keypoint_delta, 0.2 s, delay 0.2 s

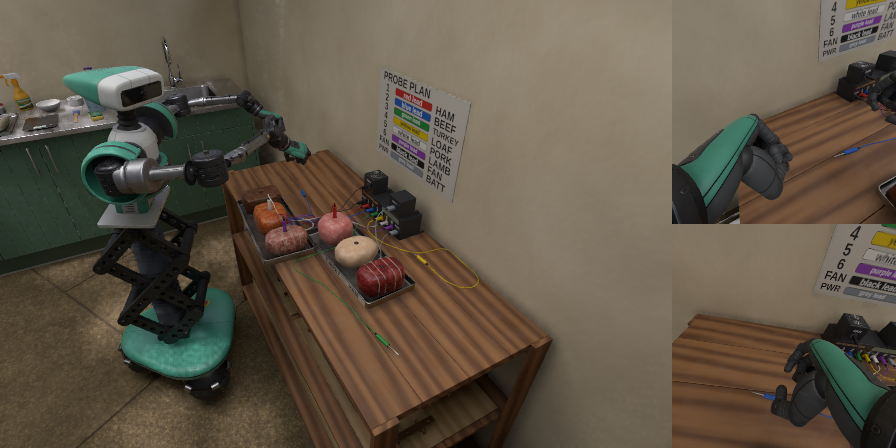R -163 732 1499, -10 90 43, 97 0 23, 11, tips 17 28 107, 17 66 108, 7 43 74, -10 40 66, -22 39 59. L -260 710 1690, 23 88 -41, -93 7 -35, 0, tips 21 -44 80, 17 -47 124, 6 -43 74, -10 -40 66, -22 -38 60. Base. Camera 905, 0 57 82, 100 0 0

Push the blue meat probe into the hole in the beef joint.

R504601507500505488490504491t500500500i500500499m500500500r500500499l501501500 L463480543531490495526492505t500500500i500499501m500500500r500500500l500500500
